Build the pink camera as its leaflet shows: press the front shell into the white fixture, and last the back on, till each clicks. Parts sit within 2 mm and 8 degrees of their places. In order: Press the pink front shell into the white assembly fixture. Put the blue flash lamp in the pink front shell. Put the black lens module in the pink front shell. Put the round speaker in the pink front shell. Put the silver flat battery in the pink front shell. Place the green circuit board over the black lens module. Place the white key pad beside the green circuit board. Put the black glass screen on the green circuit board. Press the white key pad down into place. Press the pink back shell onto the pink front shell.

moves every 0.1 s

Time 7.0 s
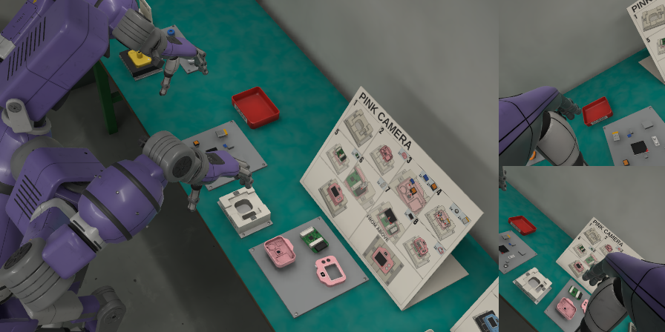C549 R481782474500600500578500563096t515488623i521606624m504606625r487607622e411756410 L460796568500600500422500437096t515512623i521394624m504394625r487393622e390759608

hold
B502498494
B506495479
B512490461
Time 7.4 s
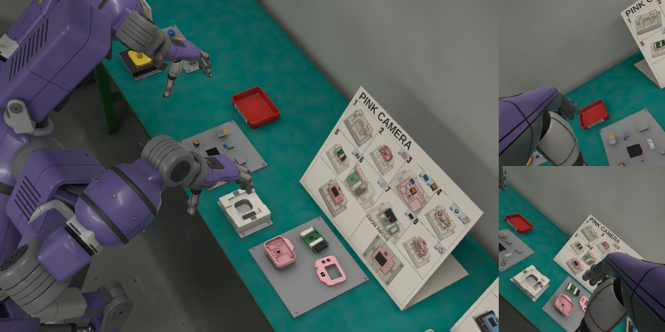C549 R482781469500600500580500560096t515488623i521606624m504606625r487607622e410756409 L464796564500600500420500440096t515512623i521394624m504394625r487393622e394759608

B516486448
B518484443
B516485449
B511489462
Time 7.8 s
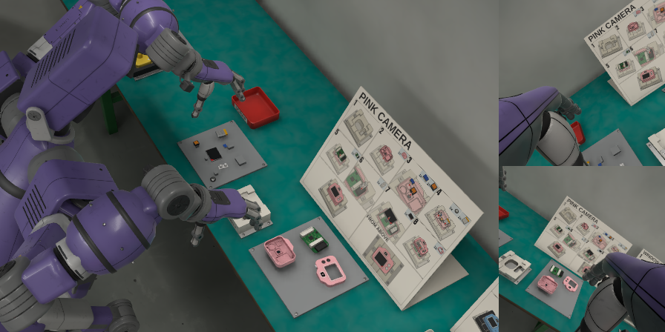C549 R485782449500600500588500547096t515488623i521606624m504606625r487607622e404756402 L483796546500600500411500454096t515512623i521394624m504394625r487393622e419759600

B505495480
hold
hold
hold
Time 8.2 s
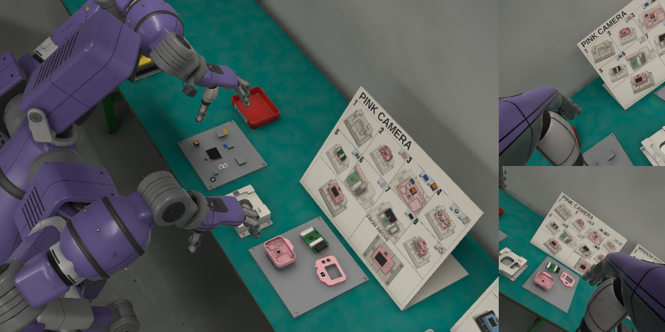C549 R484781447500600500589500545096t515488623i521606624m504606625r487607622e402756400 L484796544500600500411500455096t515512623i521394624m504394625r487393622e424759598

hold
hold
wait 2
Ri499500500m500496500
Ri497500500m500476497r500484501
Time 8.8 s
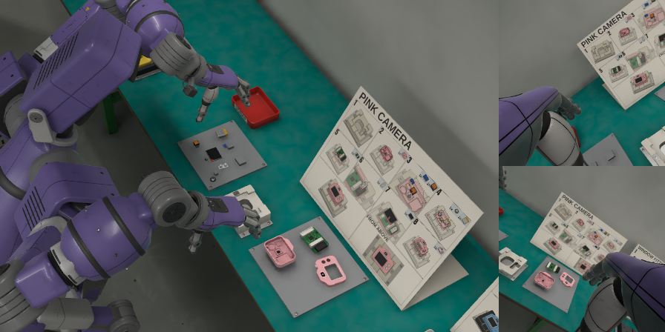C549 R485782447500600500589500545096t515488623i521606624m504606625r487607622e402756400 L484796544500600500411500455096t515512623i521394624m504394625r487393622e424759598

Ri496500500m501449480r500456492
Ri495500500m502445456r502438465
Rm502465456r503452448
Rm501487473r503478457
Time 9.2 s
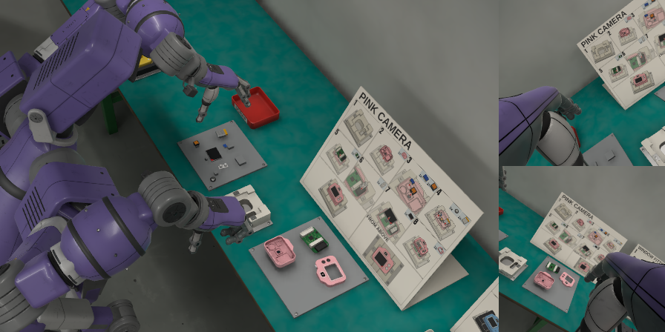C549 R485782447500600500589500545073t515488623i516605624m506546586r489543590e402756400 L484796544500600500411500455096t515512623i521394624m504394625r487393622e424759598

Rr501496479
Rm500499495r500499493
Rr500500496
Rr500501497
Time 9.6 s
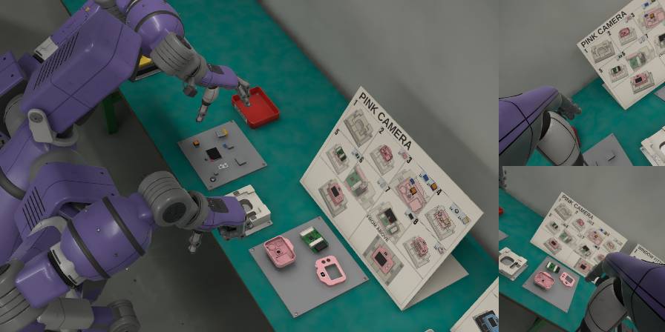C549 R485782447500600500589500545072t515488623i515605624m506544575r490539568e402756400 L484796544500600500411500455096t515512623i521394624m504394625r487393622e424759598

Li499500500m500508500r500502501
Li497500500m500530494r500525500
Li495500500m501553474r501555484
Li495500500m502552453r502560458
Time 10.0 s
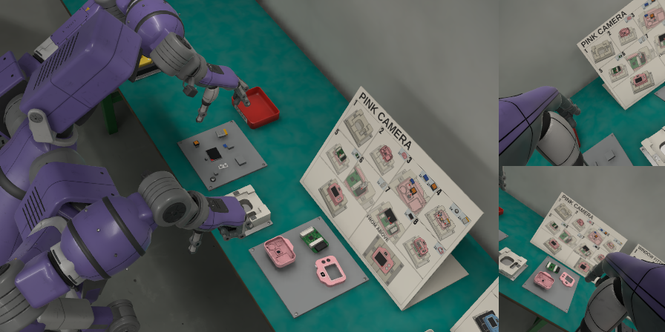C549 R485782447500600500589500545072t515488623i515605624m506544574r490540566e402756400 L484796544500600500411500455087t515512623i518394624m504426618r488421621e424759598

Lm502531457r502539446
Lr501512463
Lr501502484
Lm500500498r501500495
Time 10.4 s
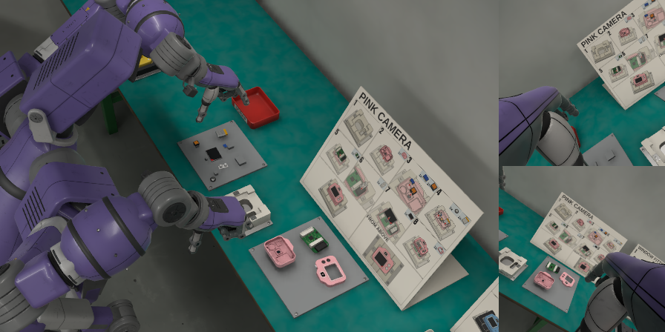C549 R485782447500600500589500545072t515488623i515605624m506544574r490540566e402756400 L484796544500600500411500455072t515512623i515395624m506457575r490459569e424759598

Lm500500499
R501501500
R504504500
R509511501500500501500e513507495
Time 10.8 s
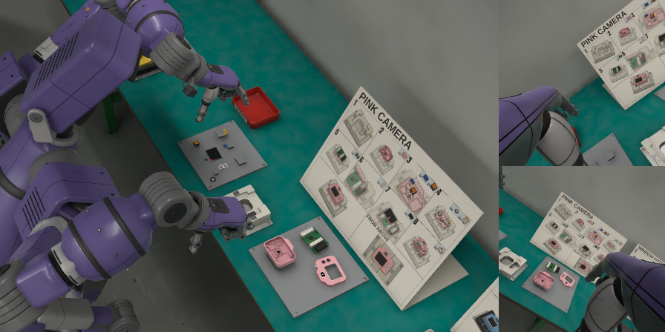C549 R485782447500600500589500545072t515488623i515605624m506544574r490540566e403756400 L484796544500600500411500455072t515512623i515395624m506457575r490460566e424759598

R516519503499500502500e524513491
R523527505499499502500e533517490
R527533508498499502500e539521491
R530539514498499502500e545525493
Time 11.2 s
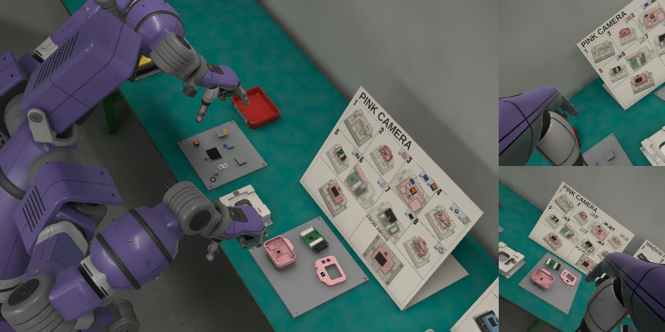C549 R494793449497600499589503546072t515488623i515605624m506544574r490540566e416763396 L484796544500600500411500455072t515512623i515395624m506457575r490460566e424759598

R531542520499499501500e548530496
R531545526499498500500e550535499
R529544531500498499500e549536504
R525541535500497498500e545535508
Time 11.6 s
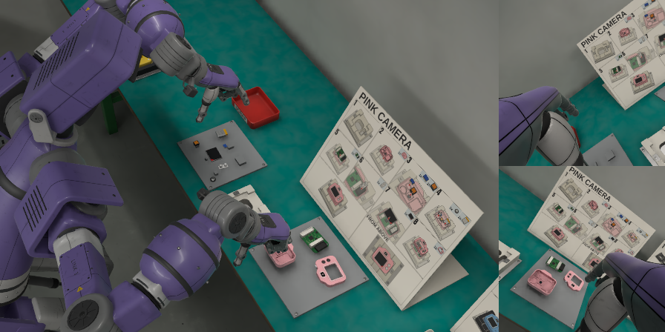C549 R505809457495600497588506547072t515488623i515605624m506544574r490540566e436777396 L484796544500600500411500455072t515512623i515395624m506457575r490460566e424759598

R520537538501497497500e541536511
R516532537501498497500e535532513
R512525533502498497500
R508519527502498498500
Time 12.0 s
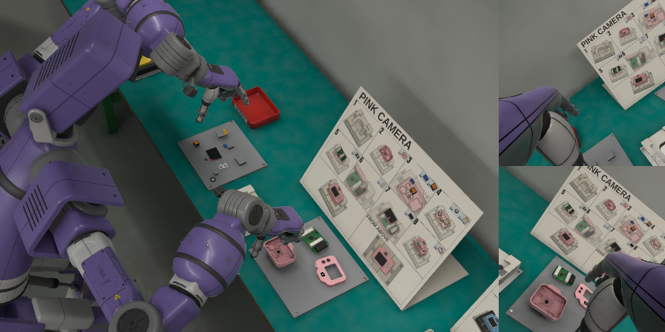C549 R514825474499600499586502551072t515488623i515605624m506544574r490540566e452790401 L484796544500600500411500455072t515512623i515395624m506457575r490460566e424759598

R504512518
R502506509
hold
R500500500
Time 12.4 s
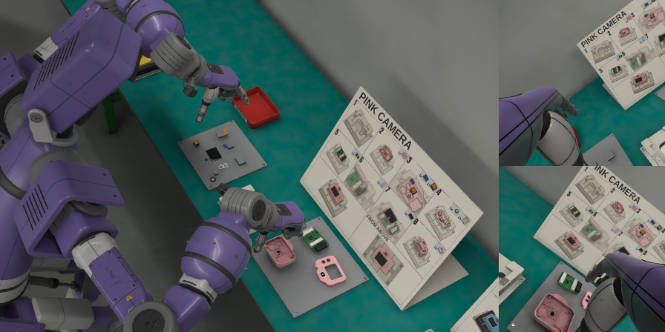C549 R515828479499600500586501552072t515488623i515605624m506544574r490540566e456794403 L484796544500600500411500455072t515512623i515395624m506457575r490460566e424759598

hold
hold
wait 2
L499502498497500501500
L497505495494500503500
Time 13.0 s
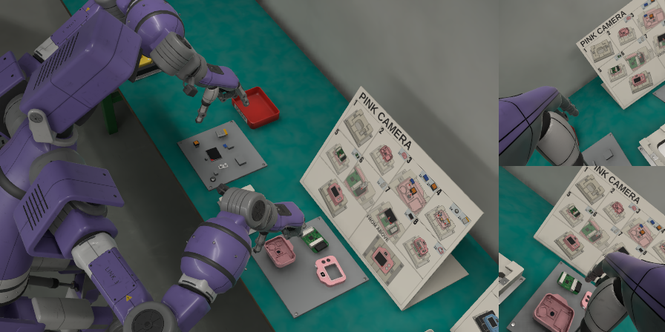C549 R515828478500600500586501552072t515488623i515605624m506544574r490540566e455794403 L484796543499600497411498455072t515512623i515395624m506457575r490460566e424759598

L495508491490500505500e498502504
L493509488487500506500e497502505
L491509485483499508500e498506507
L489509481479498510500e497508509
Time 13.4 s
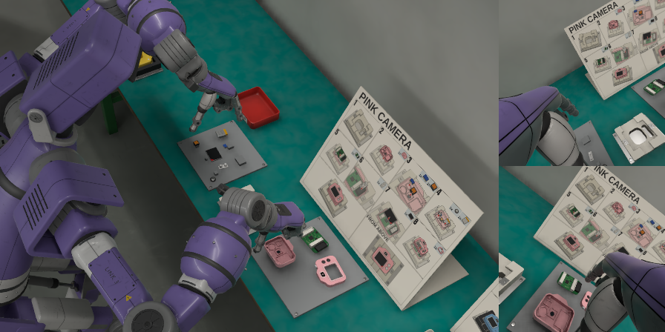C549 R515828478500600500586500552072t515488623i515605624m506544574r490540566e455794403 L480800537489596476412479457072t515512623i515395624m506457575r490460566e423761600

L487506478476497511500e497509509
L485503476473496513500e496511511
L484498474469494515500e495513513
L484491472466492518500e495515513
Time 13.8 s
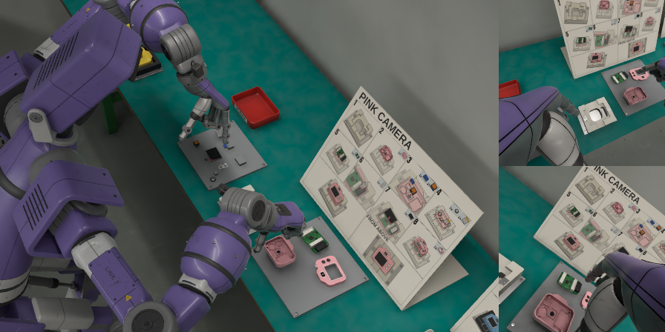C549 R515828479500600500586500552072t515488623i515605624m506544574r490540566e455794403 L473800524475575439423446466072t515512623i515394624m506457575r490460566e422765605

L485483472463489520500e494517514
L489474474461487522500e494516513
L494466479460485525500e492516514
L499460483458483528500e492516513
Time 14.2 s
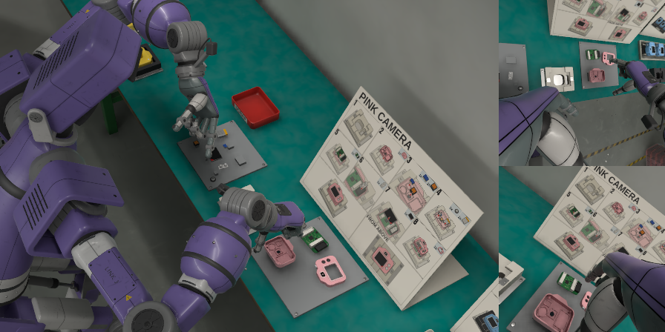C549 R515828479500600500586500552072t515488623i515605624m506544574r490540566e455794403 L468786513474521406452413494072t515512623i515394624m506457575r490460566e419772610

L506456489457481532500e492516512
L514454495458480536500e493514510
L521456502460479540500e494512508
L528460508461479544500e495510506
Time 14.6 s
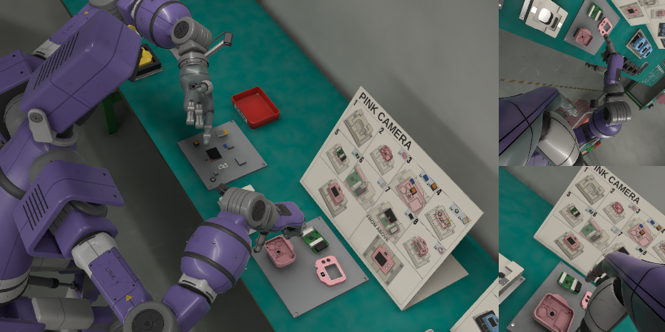C549 R515828479500600500586501552072t515488623i515605624m506544574r490540566e455794403 L476765511510459409497409541072t515512623i515394624m506457575r490460566e416777614

L533468513462479548500e496506504
L539475518462479551500e495503504
L540482524463479552500e494499504
L539489531464479554500
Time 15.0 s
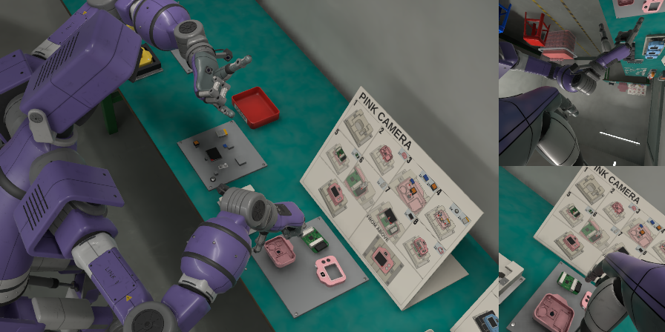C549 R515828479500600500586500552072t515488623i515605624m506544574r490540566e455794403 L495755521570450449530456585072t515512623i515394624m506457575r490460566e414778616

L534495538464478553500
L529502545463477553500
L522511550463476550500
L514522552465475547500e482496510
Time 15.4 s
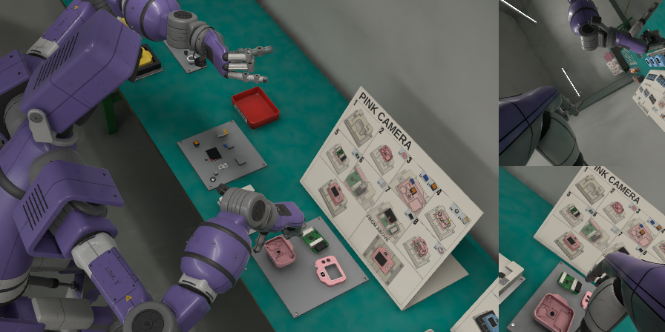C549 R515828479500600500586500552072t515488623i515605624m506544574r490540566e455794403 L507759542600503493506524597072t515512623i515394624m506457575r490460566e409774619

L506534553468475546500e482499510
L499546551471476544500e482501510
L492556546475477542500e484503509
L486565542479478541500e487504507
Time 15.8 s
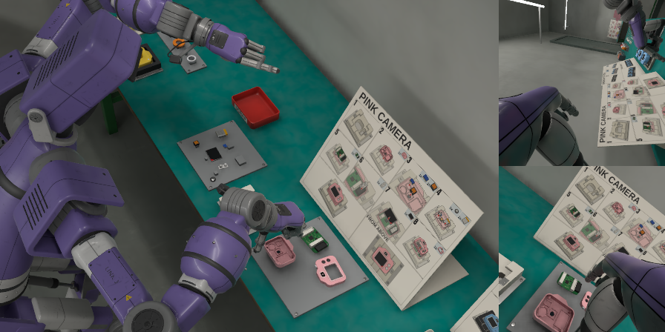C549 R515828479500600500586500552072t515488623i515605624m506544574r490540566e455794403 L505782564576564511450546574072t515512623i515394624m506457575r490460566e401775623

L481568535483481538500e489505506
L477567530486483535500e490508506
L473563525488486533500e490508506
L471555519490489530500e493507504
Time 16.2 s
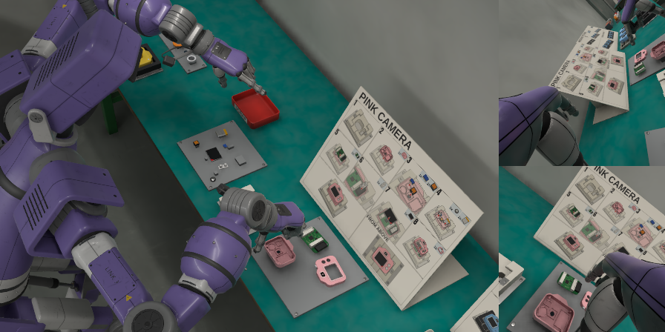C549 R515828479500600500586500552072t515488623i515605624m506544574r490540566e455794403 L493811576533594508417524550072t515512623i515394624m506457575r490460566e397778626

L473545514492491525500e495506503
L475538509494493521500e495506503
L479528507495494517500e497505502
L485519505497496512500e498502501
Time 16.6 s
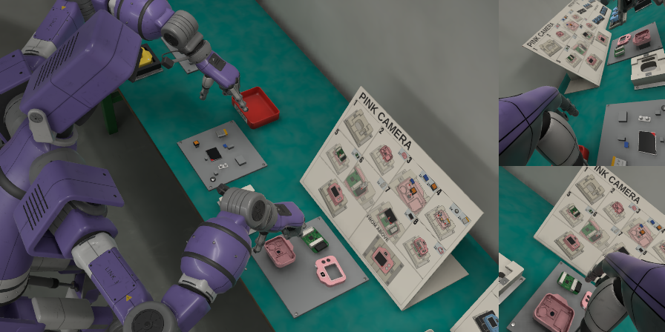C549 R515828479500600500586501552072t515488623i515605624m506544574r490540566e455794403 L482826579504600501408503540072t515512623i515394624m506457575r490460566e394781627

L492511502498498507500
L497504500
hold
hold
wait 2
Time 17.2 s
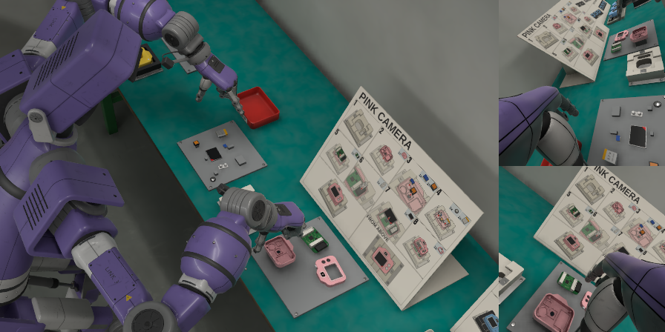C549 R515828479500600500586501552072t515488623i515605624m506544574r490540566e455794403 L480828580500600500408500539072t515512623i515394624m506457575r490460566e394781627

R500502500i500498501 L500500500i500502501
R500512500500500499500t500506502i500490502 L500503501t500494502i500512502
R499522500t500511502 L500505501t500489501i500517499
R499525500t500511501 Lt500489501i500514497
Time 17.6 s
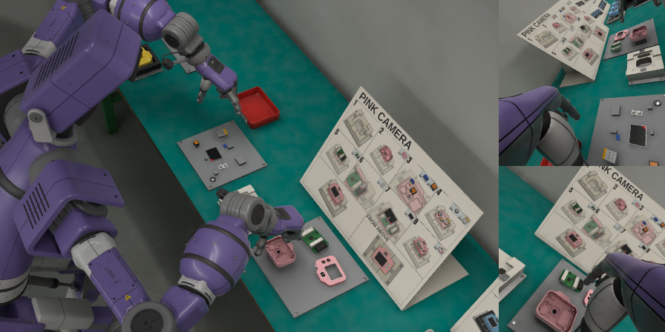C549 R515831478500600500586500552066t515490624i515599625m506544574r490540566e454793402 L480829580500600500408500539065t515510624i515402626m506457575r490460566e394781627

R499522500501499500500t500504500i500496500 Lt500489500i500510490
R500513500t500502499 Lt500491496i501510484
Rt500503500i500497500 Lt500489489i501511486
Rt500520501i500482501m500500498r500500498 Lt500488483i501510492
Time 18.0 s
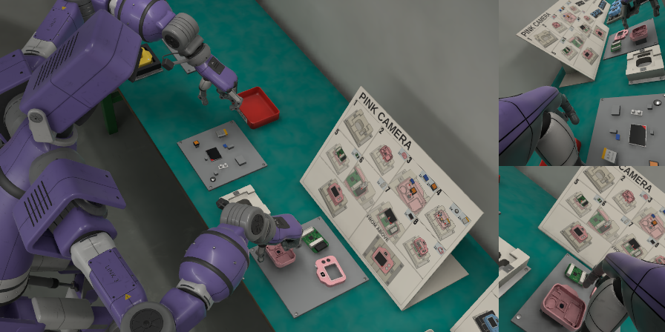C549 R515839479500600500585499553054t515499624i515593626m506544574r490540566e453793402 L480829580500600500408500539041t516495623i516420612m506457575r490460566e394782627

Rt500503500i500498500m501500500r500499500 Lt500491486i501510499
Rt501514500i501487500m500500498r500500498 Lt501489491i501511500
Rt500491499i500510499m500500501r500500501 Lt501490497i500505500
Lt502489499i501504500
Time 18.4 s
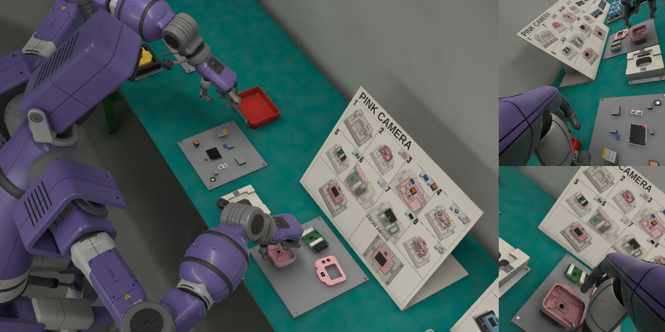C549 R515839479500600501585499552037t516511625i516582626m506544573r490540565e453793402 L480829580500600500408500539019t516479606i517433608m506457574r490460566e394782627

Lt500496500i500504499m500500499
Lt499506500i500501500m500499500
Lt500502500i500501500m500499500
Lt501497500m500500501
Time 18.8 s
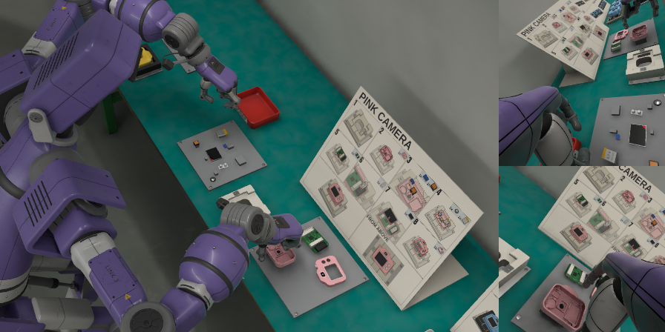C549 R515839479500600501585499552052t515501624i515592626m506544574r490540566e453793402 L480829580500600500408500539018t516478607i517435608m506456574r490460566e394782627

Lt501495500
Rt500501500i500501500 Lt500495500
R503497502500502500500t500503500i500498500 Lt500494497i501506497m500500499r500500499
R508493505500504500500t500510501i500491501m500500498r500500498 Lt501486494i503514493m500500497r500500497
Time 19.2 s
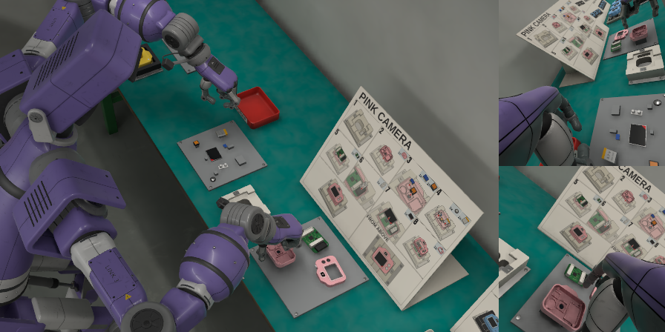C549 R515839479500600500585499552052t515501624i515593626m506544574r490540566e454794402 L480829580500600500408500539011t517472607i518436608m506457575r490460566e394782627

R508492505499504500500t500503500i500498500m500499500r499500500 Lt500500499i500501500m500500499r499500500
R504496503t500498500i500501500m500500501r500500501 Lt500503502i499494503m500500501r500500501
R501499501i500504499m500500501r500500501 Lr500500502
hold
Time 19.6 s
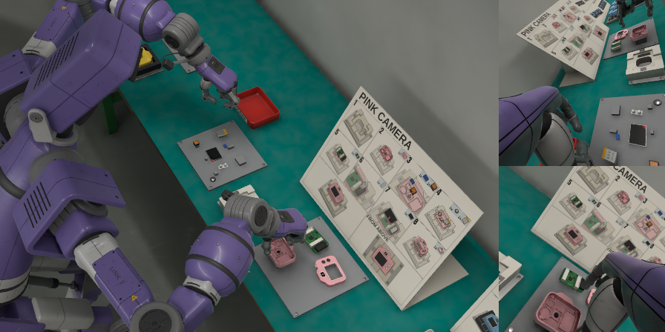C549 R518836480500600500587500549048t515504625i515590626m506543574r490540566e457797404 L480829580500600500408500539008t518470606i518437608m506457574r490460566e394782627

hold
R498503503
R496508508
R495515509
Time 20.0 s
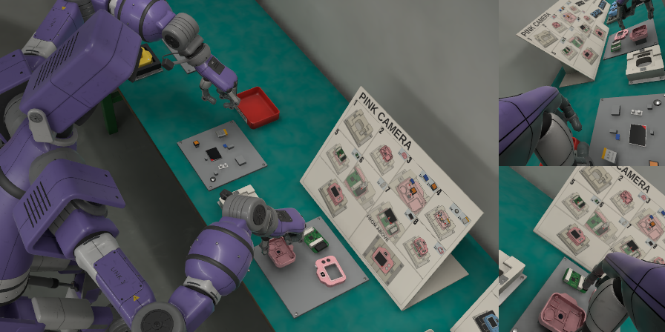C549 R517838482501600500587500549049t515503625i515591625m506543574r490540566e458798405 L480829580500600500408500539009t518470606i518436608m506457574r490460566e394782627

R497520506
R499520502
R499515500
R500509500
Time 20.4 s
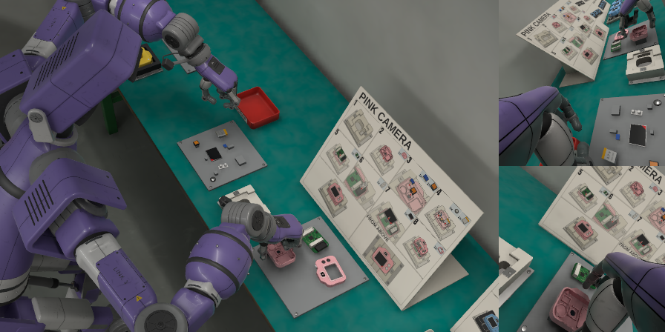C549 R516846483500600500587500549049t515503625i515591625m506543574r490540566e458799405 L481829580500600500408500539009t518470606i518436608m506457574r490460566e394782627

R500504500
hold
hold
Rt500502500i500496500
Rt500508500i500491500
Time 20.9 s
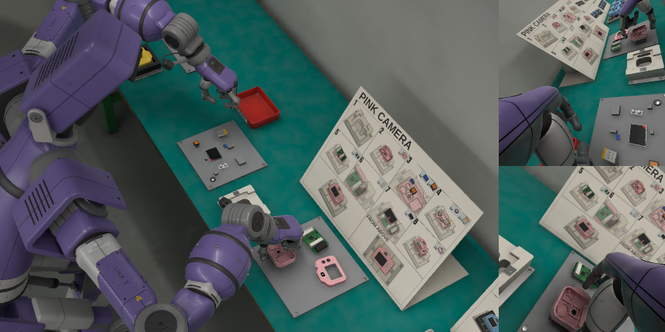C549 R516846483500600500587500549049t515503625i515590625m506543574r490540566e458800405 L480829580500600500408500539009t518470606i518436608m506457574r490460566e394782627

Rt500511500i500488500
Rt500511500i500489500
Rt500509500i500495500
Rt500500499i500498500
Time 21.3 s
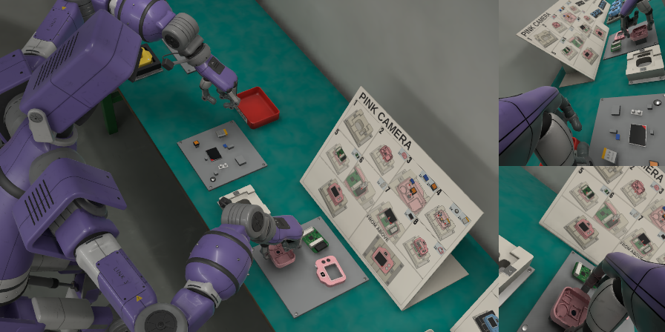C549 R516846483500600500587500549035t515512625i515580625m506543574r490540566e458800405 L480829580500600500408500539009t518470606i518436608m506457574r490460566e394782627

Rt500504500i501493500m500500498r500500498
Rt500507499i501489499m500500497r500500497
Rt500509500m500500497r500500497
Rt501512499i501489499m500500497r500500497
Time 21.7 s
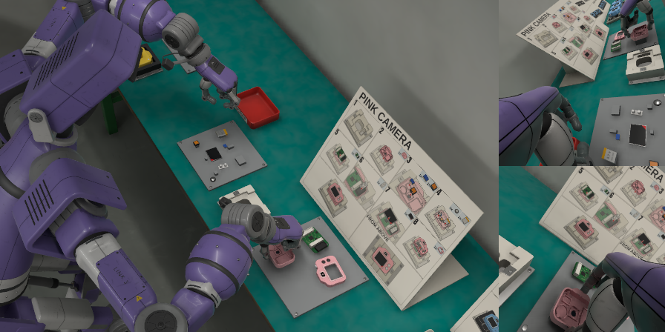C549 R516846483501600500587500549035t515511624i515578625m506544572r490540563e458800405 L480829580500600500408500539009t518470606i518436608m506457574r490460566e394782627

R500499500m500500497r500500497
R500496500m500500497
R500491500m500500497r500500497
R500486500
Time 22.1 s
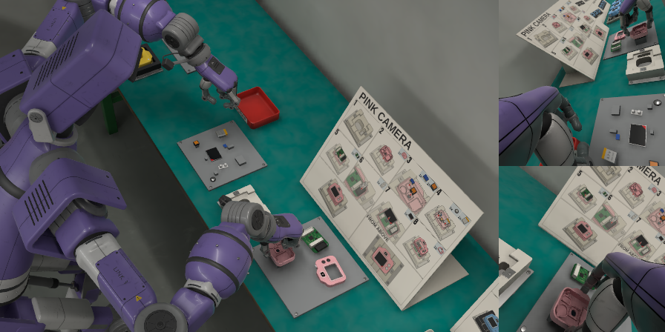C549 R516844483501600500587500549034t515512624i515578626m506544568r490540559e458799405 L481829580500600500408500539009t518470606i518436608m506457574r490460566e394782627

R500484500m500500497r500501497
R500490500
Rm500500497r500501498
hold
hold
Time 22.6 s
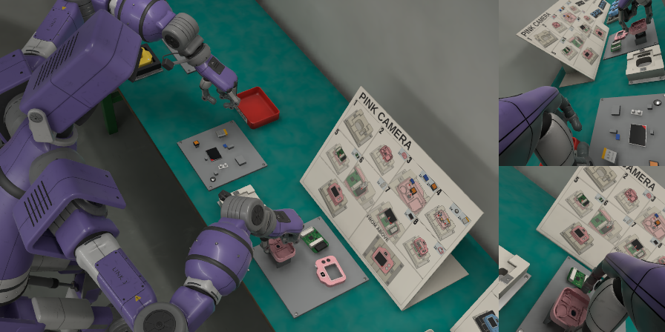C549 R516840483501600500587500549034t515512624i515578626m506544564r490541557e458799405 L481829580500600500408500539009t518470606i518436608m506457574r490460566e394782627

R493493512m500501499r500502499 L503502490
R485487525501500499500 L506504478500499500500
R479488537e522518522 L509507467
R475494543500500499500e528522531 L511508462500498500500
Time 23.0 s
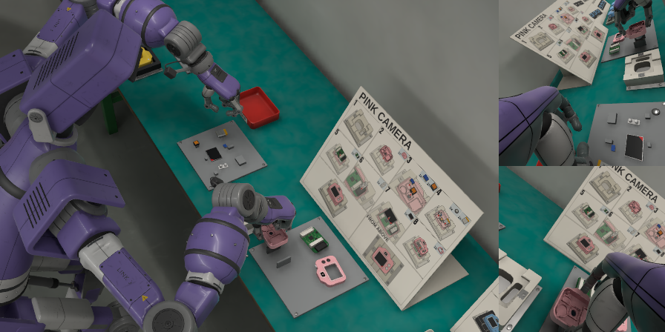C549 R511837492501600501587499549034t515512624i515578626m506545563r490543556e463803410 L483831572500600500408500539009t518470606i518436608m506457574r490460566e400781625

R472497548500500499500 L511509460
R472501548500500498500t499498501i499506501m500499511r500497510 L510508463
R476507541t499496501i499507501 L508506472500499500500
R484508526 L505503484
